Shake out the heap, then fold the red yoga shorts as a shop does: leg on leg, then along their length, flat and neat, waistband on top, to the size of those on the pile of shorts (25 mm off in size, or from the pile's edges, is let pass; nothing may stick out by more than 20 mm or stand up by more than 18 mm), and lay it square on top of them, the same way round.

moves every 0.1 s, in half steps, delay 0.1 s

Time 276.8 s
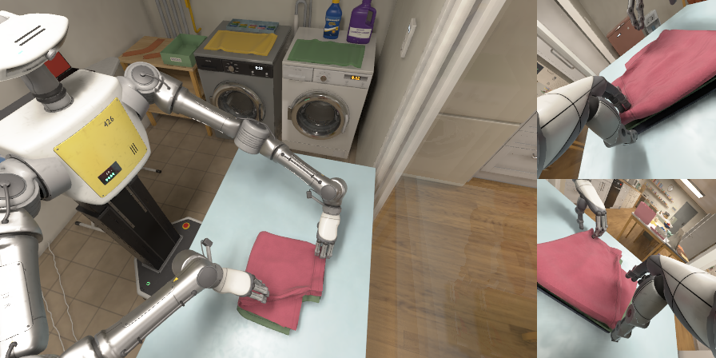C552 R470716305507600499598493483103t509490633i525611635m507613635r489613632e387639246 L535735347496599486521514597045t514480634i524418635m507419635r489418631e474660419

L498484514
L498486516
L498486514
L495488511
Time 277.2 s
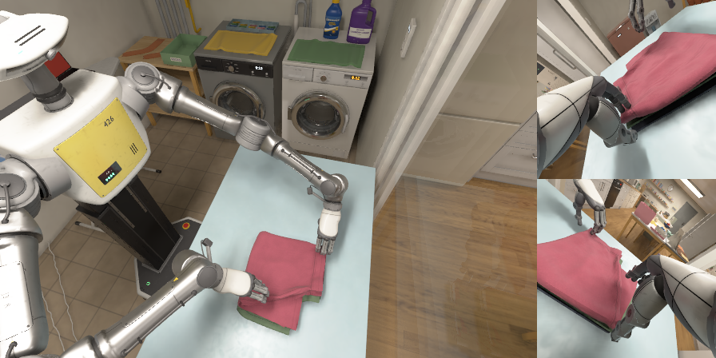C552 R470716305507600499598493483103t509490633i525611635m507613635r489613632e387639246 L536732350497599486521514597045t514480634i524418635m507419635r489418631e474660424

L495492507
hold
hold
hold
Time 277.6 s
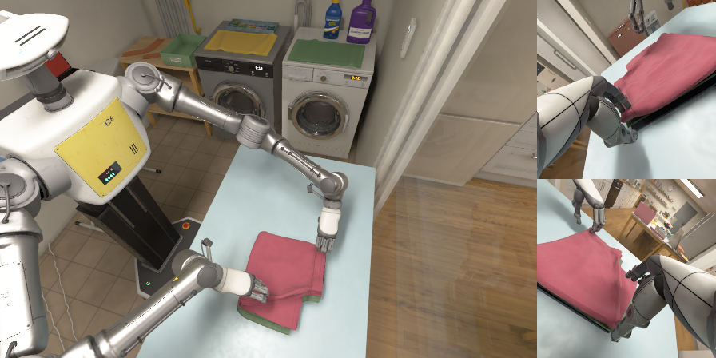C552 R470716305507600499598493483103t509490633i525611635m507613635r489613632e387639246 L536732350496599486521514597045t514480634i524418635m507419635r489418631e475660426

hold
hold
L494494504
hold
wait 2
